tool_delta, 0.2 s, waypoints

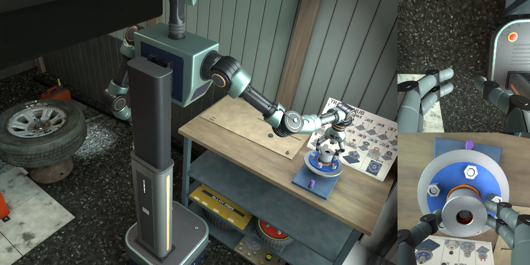R 683 1015 1181, -2 100 -1, -90 -2 44, 53, tips 0 -35 145, 12 35 147, -12 35 147. L -289 1369 1514, -11 99 6, 73 12 -67, 30, tips 0 24 145, 12 -23 147, -12 -23 147. Base. Camera 2028, 4 62 79, 100 -6 0

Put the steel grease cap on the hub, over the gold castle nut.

R500501504500500500482t500517496i500486498m500486497 L500500500500500500501t500500500i500500500m500500500 B500500500
